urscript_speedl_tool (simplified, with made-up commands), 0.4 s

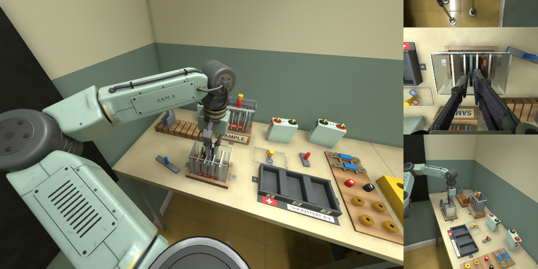R 37 381 352, 1 100 0, -95 0 31, 12. Base. Head -2 42. Camera 497, 0 67 74, 100 0 0

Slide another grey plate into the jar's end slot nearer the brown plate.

speedl(in_tool([0.000, 0.000, -0.015, 0.00, 0.00, 0.00]), a=5)
rq_move(231)
set_base([0.000, 0.000, 0.000])
set_head([0.00, 0.00])
